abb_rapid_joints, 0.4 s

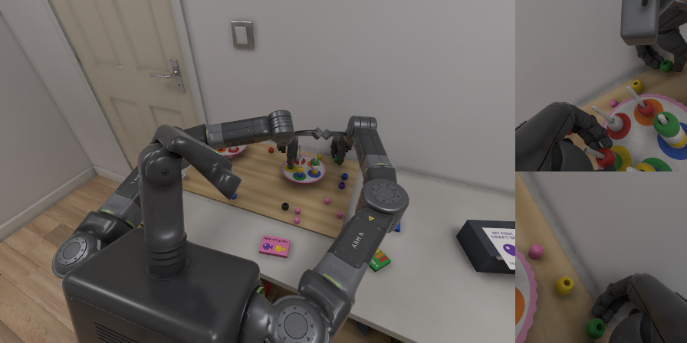R joints 114 25 -89 40 96 -58 -10, 800 -228 787, 0 0 -100, 92 40 0, 29, tips 14 25 124, 24 69 125, 6 69 125, -10 40 66, -21 39 59. L joints 123 -1 -90 66 67 -83 73, 671 -75 844, 0 0 -100, -100 -10 0, 19, tips 15 -29 124, 24 -62 126, 6 -63 126, -10 -41 63, -22 -39 57. Torso joints 84. Base. Camera -40 -248 1403, 71 30 -64, 34 -94 -7
T_ROB_R: MoveAbsJ [114.1,24.8,-88.6,40.0,96.0,-58.4,-9.9], vmax, fine, tool0;
T_ROB_R: g_MoveTo 28.7;
T_ROB_R: Set_thumb [14.5,25.0,124.4];
T_ROB_R: Set_index [24.2,68.9,125.4];
T_ROB_R: Set_middle [6.1,68.6,124.8];
T_ROB_R: Set_ring [-9.7,40.3,65.6];
T_ROB_R: Set_little [-21.2,39.4,59.3];
T_ROB_L: MoveAbsJ [123.2,-0.6,-90.4,65.6,67.2,-83.3,72.8], vmax, fine, tool0;
T_ROB_L: g_MoveTo 18.6;
T_ROB_L: Set_thumb [14.7,-29.0,124.5];
T_ROB_L: Set_index [24.2,-62.3,125.5];
T_ROB_L: Set_middle [5.9,-63.0,125.7];
T_ROB_L: Set_ring [-9.8,-40.8,62.8];
T_ROB_L: Set_little [-21.5,-39.4,56.9];
Set_torso [84.0];
Set_base [0.0,0.0,0.0];

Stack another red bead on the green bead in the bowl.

T_ROB_R: MoveAbsJ [113.9,24.8,-88.6,40.0,96.0,-58.3,-9.9], vmax, fine, tool0;
T_ROB_R: g_MoveTo 18.5;
T_ROB_R: Set_thumb [15.5,30.0,124.4];
T_ROB_R: Set_index [24.2,64.0,125.4];
T_ROB_R: Set_middle [6.1,63.9,125.4];
T_ROB_R: Set_ring [-9.8,40.6,65.2];
T_ROB_R: Set_little [-21.0,39.3,59.3];
T_ROB_L: MoveAbsJ [123.1,-0.4,-90.5,65.9,67.1,-83.3,72.9], vmax, fine, tool0;
T_ROB_L: g_MoveTo 20.6;
T_ROB_L: Set_thumb [14.6,-27.9,124.6];
T_ROB_L: Set_index [24.2,-63.7,125.5];
T_ROB_L: Set_middle [5.9,-64.2,125.7];
T_ROB_L: Set_ring [-9.8,-40.8,63.2];
T_ROB_L: Set_little [-21.7,-39.3,56.6];
Set_base [-0.1,0.0,0.0];
